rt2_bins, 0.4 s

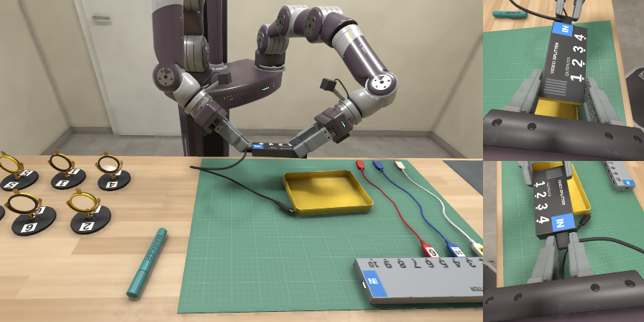R 398 -274 973, 68 39 -62, 67 -67 31, 19. L 488 -170 968, -40 -69 -60, -69 66 -30, 60. Camera 784 -639 1305, -59 56 -58, 67 74 3

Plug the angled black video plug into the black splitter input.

0 126 126 128 128 129 127 254 128 128 128 128 128 128 120
